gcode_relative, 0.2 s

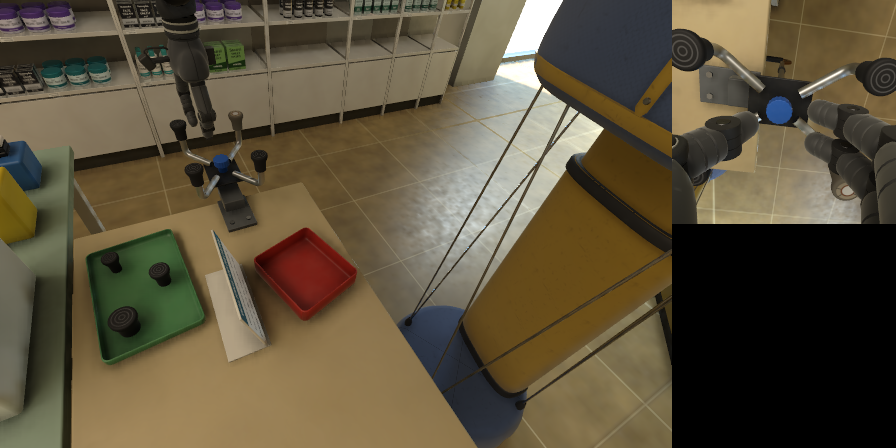R 764 -392 1053, 0 0 -100, 25 -97 0, 40, tips 0 -33 176, 15 29 177, -15 29 177. Base. Camera 702 333 1457, -25 -65 -72, -96 28 8

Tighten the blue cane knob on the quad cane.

G91 G1 X-7.6 Y-0.6 Z-17.3 A0.0 B0.1 C0.2 S45.3
M100 (thumb) 0.0 -9.8 3.0
M100 (index) 0.0 9.5 2.4
M100 (middle) 0.0 8.8 2.4
